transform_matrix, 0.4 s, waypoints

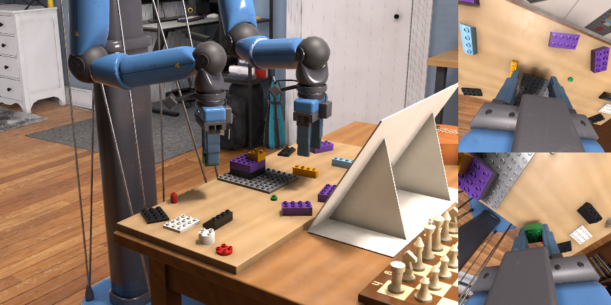R 328 -153 115, 0 -1 -100, 80 -60 0, 31. L 471 41 115, -1 0 -100, 15 -99 0, 60. Base. Camera 1198 -1174 561, -59 74 -31, 78 62 -1
right matrix: 0.601 0.799 -0.003 0.328 0.799 -0.601 -0.009 -0.153 -0.009 0.003 -1.000 0.115; gripper: 0.031
left matrix: 0.989 0.148 -0.007 0.471 0.148 -0.989 -0.004 0.041 -0.008 0.003 -1.000 0.115; gripper: 0.060
base: 0.000 0.000 0.000

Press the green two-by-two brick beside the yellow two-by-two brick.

right matrix: 0.097 0.995 -0.002 0.332 0.995 -0.097 -0.002 -0.052 -0.002 -0.002 -1.000 0.121; gripper: 0.000
left matrix: 0.972 0.233 0.002 0.546 0.233 -0.972 -0.002 0.056 0.002 0.003 -1.000 0.095; gripper: 0.076
